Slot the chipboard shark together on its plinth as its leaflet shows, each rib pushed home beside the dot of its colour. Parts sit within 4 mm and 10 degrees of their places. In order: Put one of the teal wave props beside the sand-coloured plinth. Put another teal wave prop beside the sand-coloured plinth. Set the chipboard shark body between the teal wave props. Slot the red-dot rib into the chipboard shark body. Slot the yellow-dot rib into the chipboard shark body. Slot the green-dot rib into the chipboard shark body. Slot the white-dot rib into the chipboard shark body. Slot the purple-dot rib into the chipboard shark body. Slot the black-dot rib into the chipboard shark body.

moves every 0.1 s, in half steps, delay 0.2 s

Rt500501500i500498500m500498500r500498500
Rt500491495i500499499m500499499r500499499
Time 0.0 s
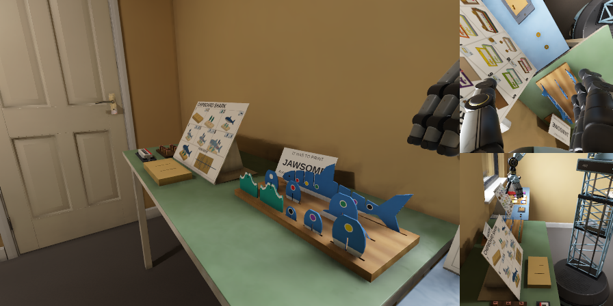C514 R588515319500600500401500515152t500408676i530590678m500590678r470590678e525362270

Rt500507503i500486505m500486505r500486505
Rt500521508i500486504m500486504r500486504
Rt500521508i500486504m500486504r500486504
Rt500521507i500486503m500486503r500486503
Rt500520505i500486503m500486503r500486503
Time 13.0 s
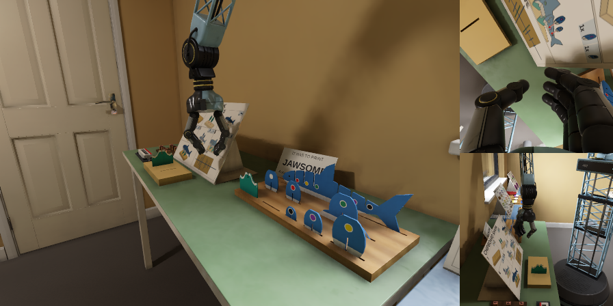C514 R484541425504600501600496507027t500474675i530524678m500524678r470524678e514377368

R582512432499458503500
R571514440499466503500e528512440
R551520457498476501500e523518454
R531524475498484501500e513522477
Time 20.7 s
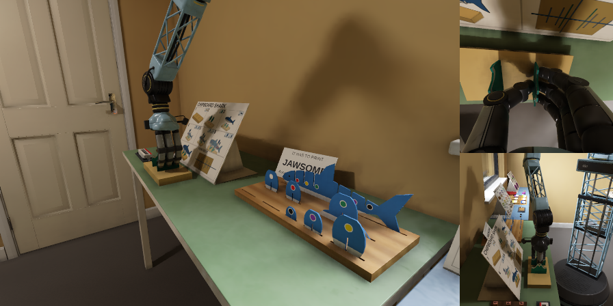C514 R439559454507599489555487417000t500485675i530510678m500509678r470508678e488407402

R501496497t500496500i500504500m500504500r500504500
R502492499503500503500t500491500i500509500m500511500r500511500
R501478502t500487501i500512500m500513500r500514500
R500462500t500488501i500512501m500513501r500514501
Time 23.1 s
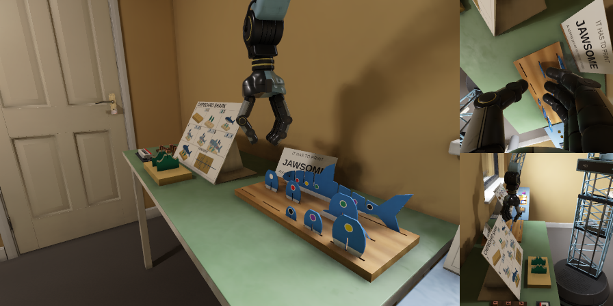C514 R525530408502600500599498513031t500472676i530526678m500526678r470526678e529375332

R607496441500464500500
R603496444498466501500
R585510452498472501500
R564530464500478500500
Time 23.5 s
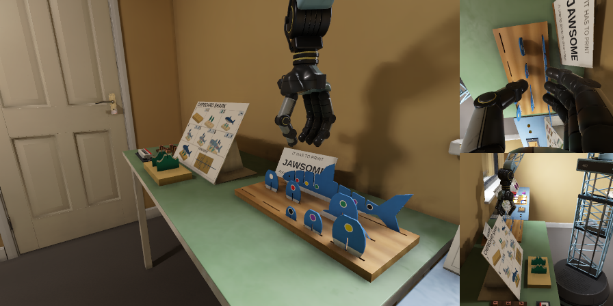C514 R548528395501600501592499540031t500472676i530526678m500526678r470526678e533378314

R537540479500486500500
R516536492
R504520499499498498500
hold
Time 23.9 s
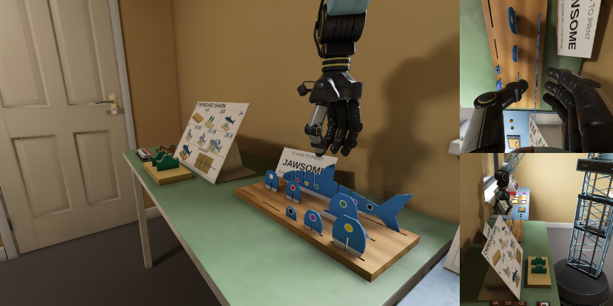C514 R560534388500600500585500552031t500472676i530526678m500526678r470526678e535386307

R498500501
R498500501
hold
hold
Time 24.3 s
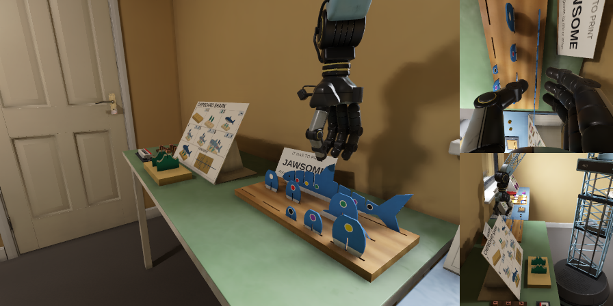C514 R560536388500600500585499553031t500472676i530526678m500526678r470526678e535388307

R500516500t500503500i500497500m500496499r500497500
R500534500t500504500i500496500m500494499r500495500
R500552500i500496500m500494500
R503560501t500504500i500496500m500495500r500495500
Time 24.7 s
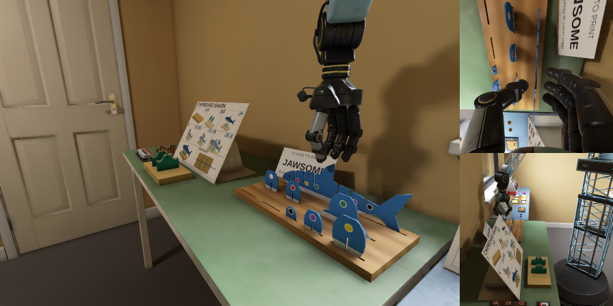C514 R560538388500600500585500553028t500473675i530525678m500524678r470524678e535389308

R500562500t500504500i500496500m500496500r500495500
R502558499t500504500i500496500m500495500r500495500
R500546500t500504500i500496500m500495500r500495500
R500532500t500504500i500496500m500495500r500495500
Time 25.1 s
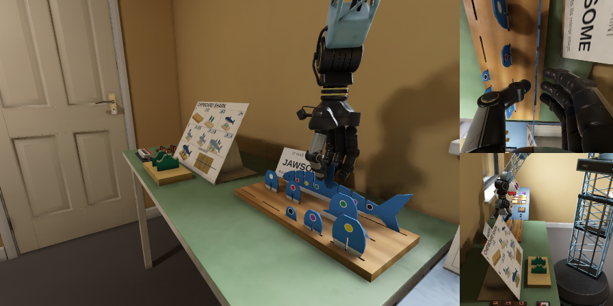C514 R561551388500600500585500552017t500477675i530520678m500518678r470518678e535398310

R500516500t500504500i500496500m500495500r500495500
R500506500500500500500t500504500i500495500m500495500r500495500
Rt500504500i500495500m500495500r500495500
Rt500504500i500495500m500495500r500495500
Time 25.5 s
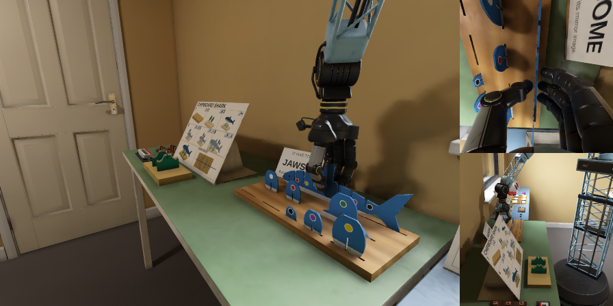C514 R561557388500600500585500552007t500482675i530515678m500512678r470512678e535404312

Rt500504500i500495500
Rt500499500i500495500m500499500
Rt500507497i500498499m500496498r500496498
Rt500515493i500495497m500492496r500492496
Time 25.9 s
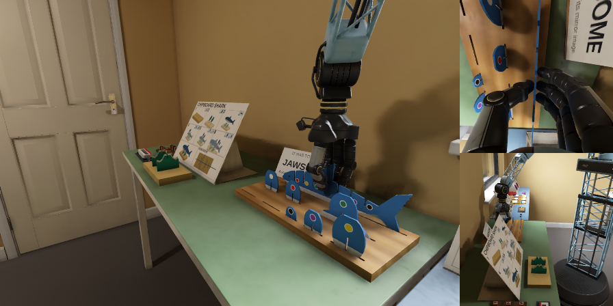C514 R561557388500600500585500553000t500485676i530509678m500508679r470509679e535404312

R499494498504500492500t500521490i500492496m500489495r500489495
R497486499506500487500i500492496m500489495
R497470499506500492500i500491496m500488495r500489495
R498454501503500497500
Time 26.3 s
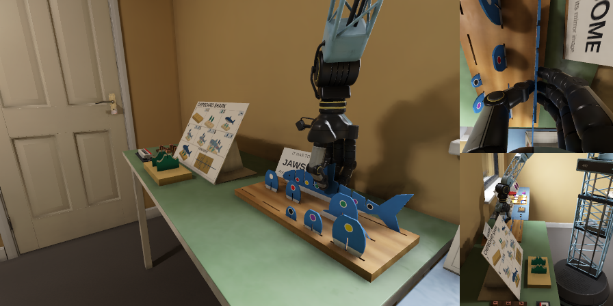C514 R561556388504600502585496553000t500487675i530508677m500508678r470507678e535403312

R496432501
R487414504r500489495
R453414512
R416428520
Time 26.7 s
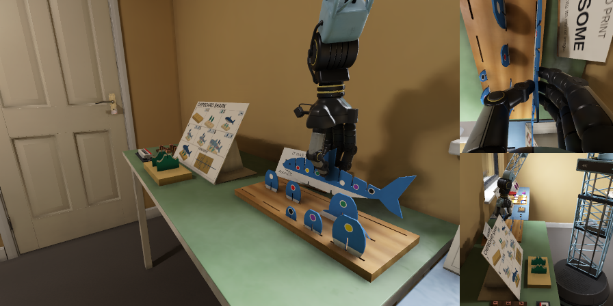C514 R560545388507600504585492552000t500487675i530508677m500507678r470507678e535393310

R389454529e489442529
R376476534e489460542
R372492533500500500500e490476550
R372494535e490486556
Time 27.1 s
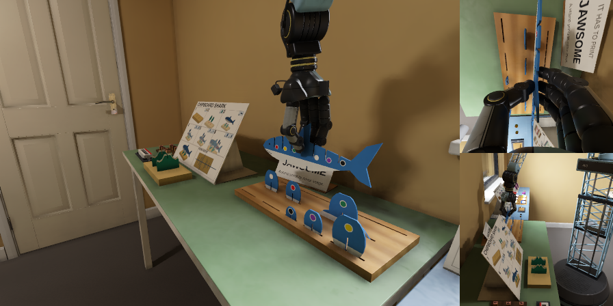C514 R542532393507600504585492553000t500487675i530508677m500507678r470507678e533377312

R374494539e490492558
R375494542e490500563
R377494548e488510570
R379494554e485512575
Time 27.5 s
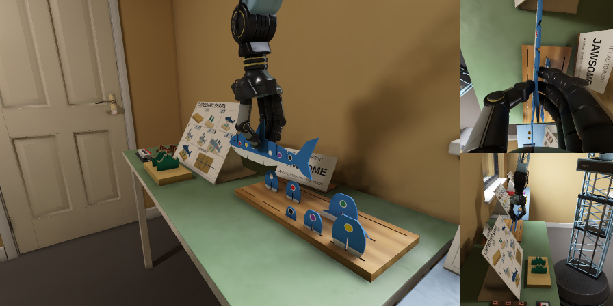C514 R515530401507600505585491552000t500487675i530508677m500507678r470507678e530373324

R381494559e481516580
R385494564e476520586
R387494570e473522589
R393494576502500499500e466524594
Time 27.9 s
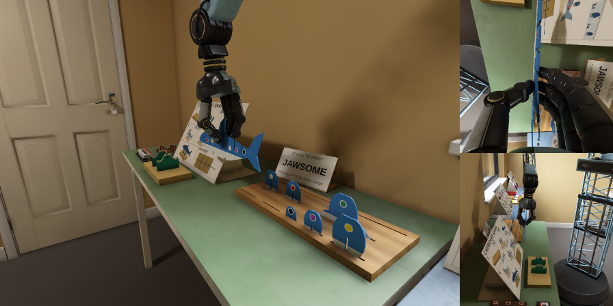C514 R489529412507600504585492552000t500487675i530508677m500507678r470507678e527375340

R397494583e462524593
R401494587e454526596
R404494590500498500500e450524595
R409494592e445524593
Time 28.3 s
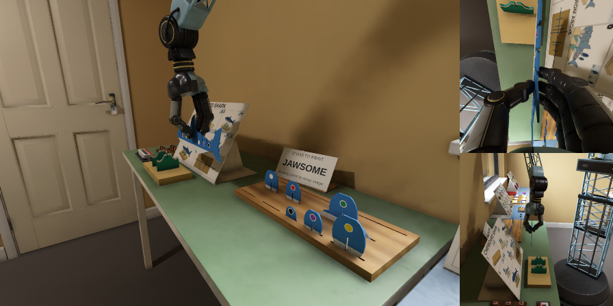C514 R467528429507600505585491552000t500487675i530508677m500507678r470507678e520380359

R409494592502500499500e440528590
R414496588e441528581
R426512574e444534572
R443528557e455538555
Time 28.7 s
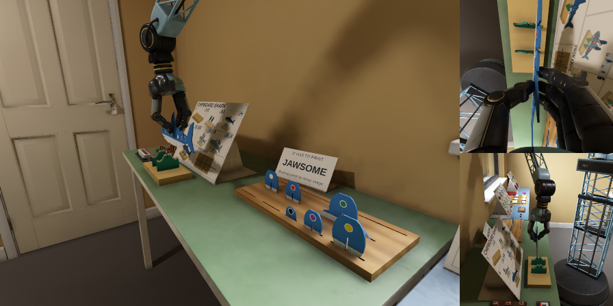C514 R447527448508600505585491553000t500487675i530508677m500507678r470507678e508385379

R467538534e467538539
R486536515e482534521
R497522503e496520506
Re500504500
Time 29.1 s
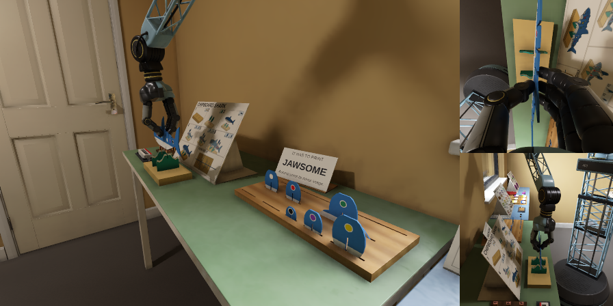C514 R437533458508600505585491553000t500487675i530508677m500507678r470507678e498393392

hold
hold
R504504499
R506510498
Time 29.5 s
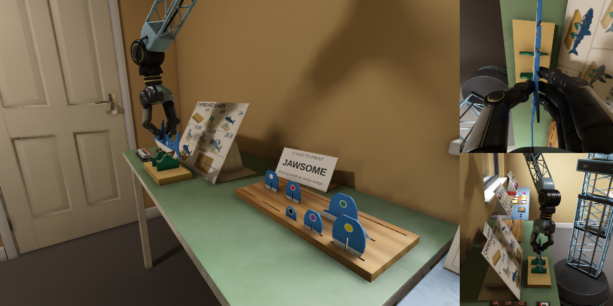C514 R436535459508600505584490553000t500487675i530508677m500507678r470507678e498395393

R503516497
R499522498499500498500
R500526500
R500526500e499524503
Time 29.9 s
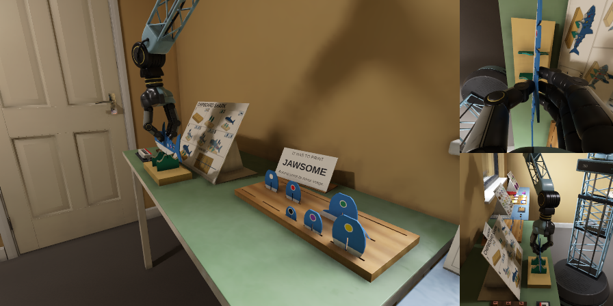C514 R437537458508600505585490553000t500487675i530508677m500507678r470507678e498396392

R502520499
R502516499i500492496m500488494
hold
R498502501
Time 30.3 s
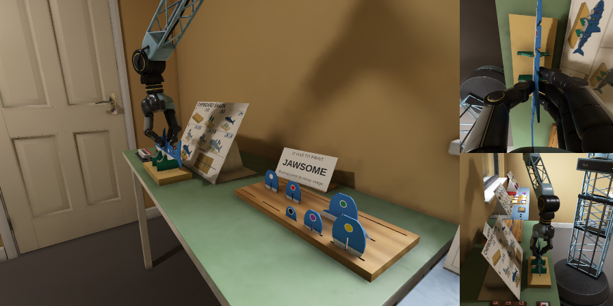C514 R437542458509600505584490553000t500487675i530508677m500507678r470507678e497400393

hold
hold
hold
R500502500t500509496i500496498m500494497r500494497
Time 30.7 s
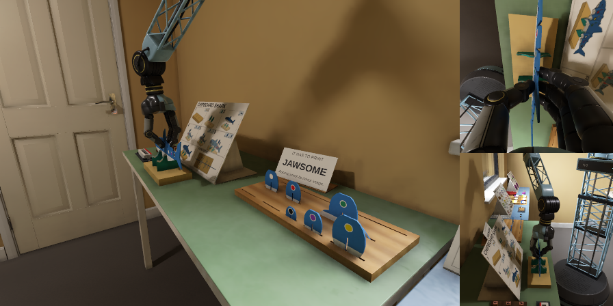C514 R437543458509599505584490553000t500487675i530508677m500507678r470507678e497401394

Rt500500501i500499500m500499500r500499500
R500502500t500499500i500501500m500501500r500501500
hold
Rt500499499i500501499m500501499r500501499
Ri500501500r500501500
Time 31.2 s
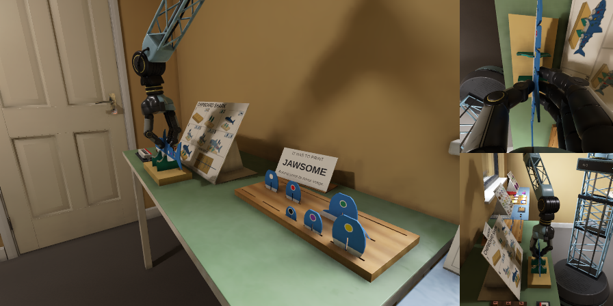C514 R437543458509599505584490553000t500485675i530510678m500509678r470508678e497401394

R500498500t500495500i500505500m500505500r500505500
R500492500t500489500i500510500m500512500r500512500
R500476500t500490501i500509501
R499458498t500495501
R500436500i500503501
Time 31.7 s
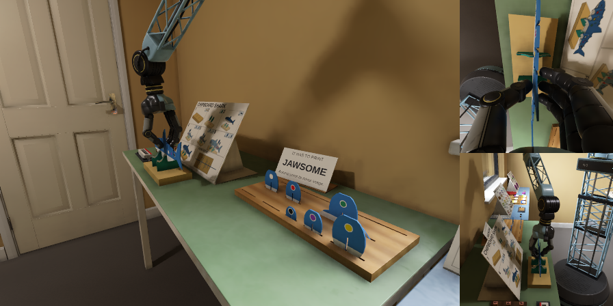C514 R437542458509599505584490553014t500479675i530516677m500516678r470516678e497401394

R502418499t500501500e511442483
R507398496497500499500e515432476
R517392488494500500500t500501500
R552422467491500499500
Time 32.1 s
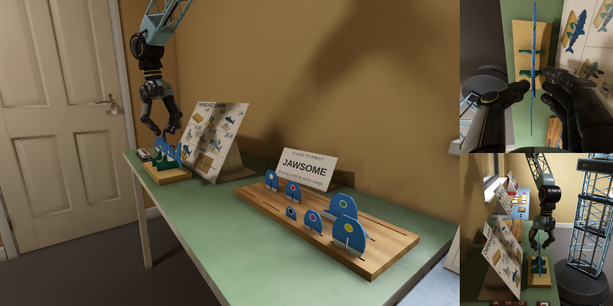C514 R437528458509599506584490553022t500476676i530520678m500521678r470521678e498391392

R584468444489500498500
R604506433489502498500e552490434
R605528430489502498500
R603540431489500498500
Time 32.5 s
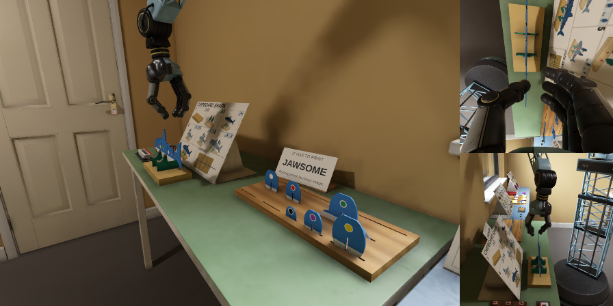C514 R450515450511599500584491553021t500476676i530520678m500521678r470521678e504378382

R602540434489500498500
R601540432489502498500e535512448
R603540431488502496500e532516451
R604540433490500495500e530516452
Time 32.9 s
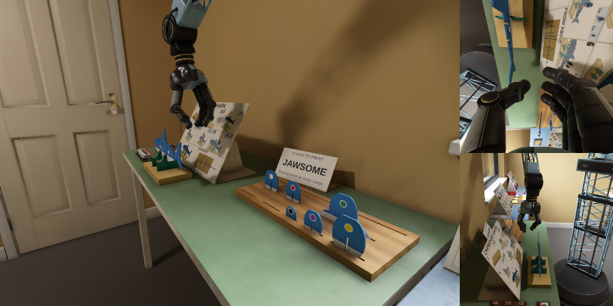C514 R472523435512599492584494553021t500477676i530520678m500521678r470521678e514379370

R602540434490500495500e528516452
R601540432488500496500
R603540431488500496500
R601540432490502495500
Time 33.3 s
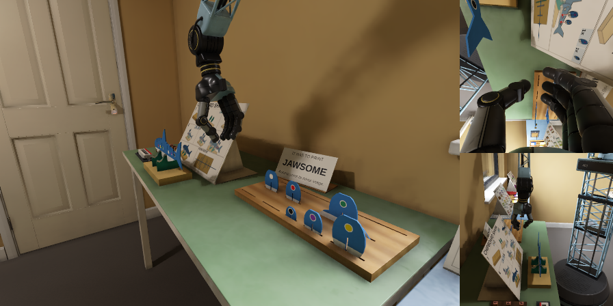C514 R494531421514598485585496553021t500477676i530520678m500521678r470521678e521382359

R601538432490502497500e521524457
R602538434490500497500e522526452
R596536436492500496500e517524463
R583532445492500496500e512520473
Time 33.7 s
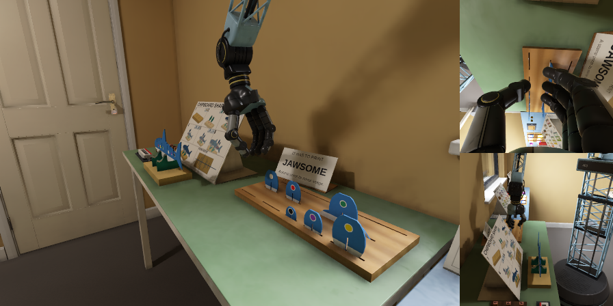C514 R516540406516596477585498553021t500477676i530520678m500521678r470521678e525386350

R571526455494500496500e509518478
R554520465495500497500e507516483
R538514474e506512485
R519506487
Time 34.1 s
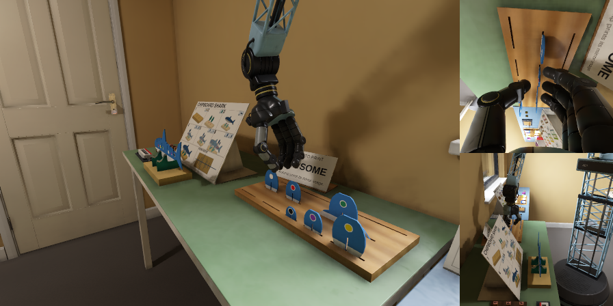C514 R534546395518594472585499553021t500477676i530520678m500521678r470521678e529391343

R505502496
hold
hold
Rt500497502i500506502m500503502r500505502
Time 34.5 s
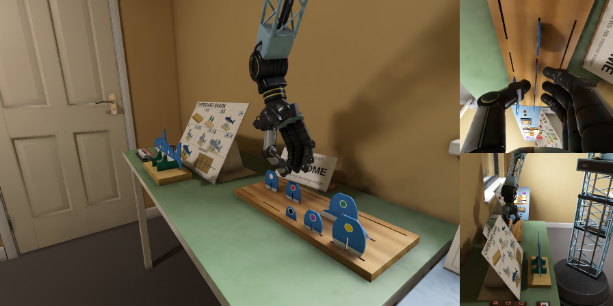C514 R537548393518594471585500553021t500477676i530520678m500521678r470521678e530392340

Rt500481507i500522505m500520506r500523505
Rt500461507i500570499m500539506r500559503
Rt500444501i500581488m500557500r500581488
Rt500447494i500567480m500550494r500569480
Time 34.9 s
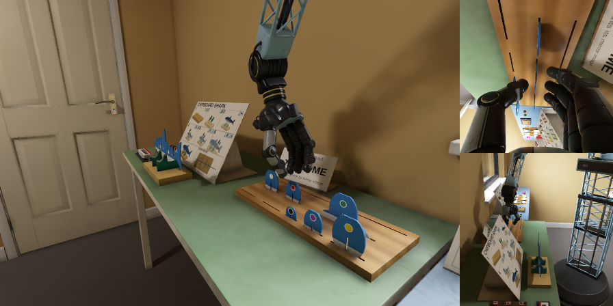C514 R537548393518594471585500553043t500467680i530535682m500533682r470535682e530392340

Ri500534483
Ri500516490m500513496r500517489
Rt500492497i500513491r500512491
Ri500510492r500509493
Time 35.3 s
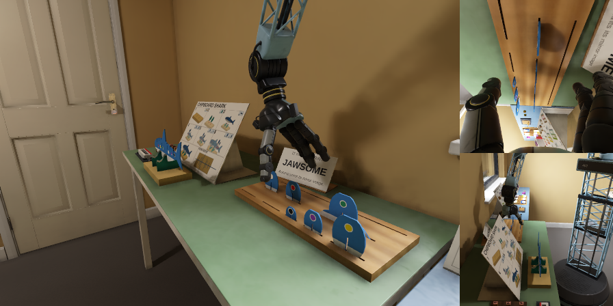C514 R537548393518594471585499553152t500412678i530613666m500588679r470613666e529392340

Rt500494496m500500499
Rt500508503m500486505
Rt500521508
Rt500521508m500486504
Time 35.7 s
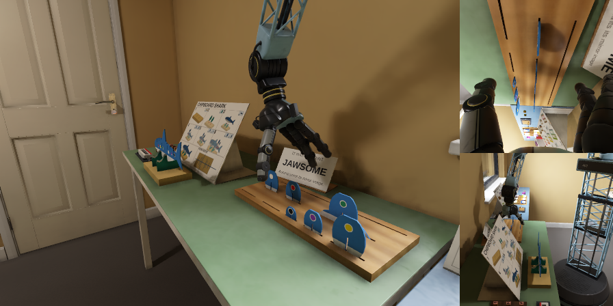C514 R537548393518594471585500553152t500407675i530624658m500589678r470622658e529392340

Rt500521506m500486503
Rt500520505m500486503
Rt500517503m500486502
Rt500514502m500486502
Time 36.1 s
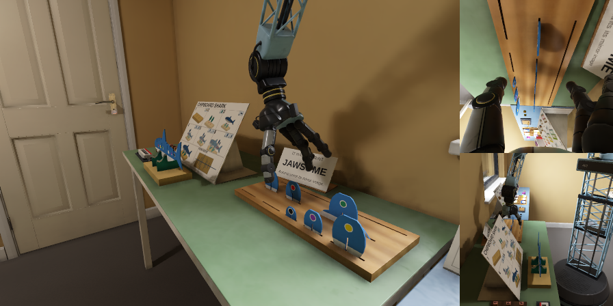C514 R537548393518594471585500553118t500429683i530624657m500571684r470623658e529392340

Rt500510501m500486501
Rt500508500m500486501
Rt500507499m500486500
Rt500507499m500486499
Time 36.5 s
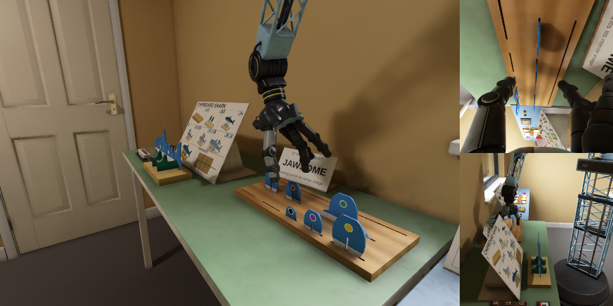C514 R537548393518594471585500553086t500444686i530624657m500554686r470623658e529392340

Rt500508499m500487499
R500502500t500533493m500488496r500502499
R500508500t500533491m500474493
R498514501t500520493m500481494
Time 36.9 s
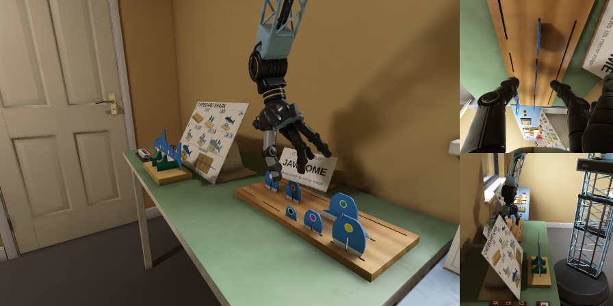C514 R537548393518594471585500553060t500454685i530624657m500537685r470623658e529392340

R498514501t500505495m500491496
R500510500t500497497m500502498
hold
Rt500498499
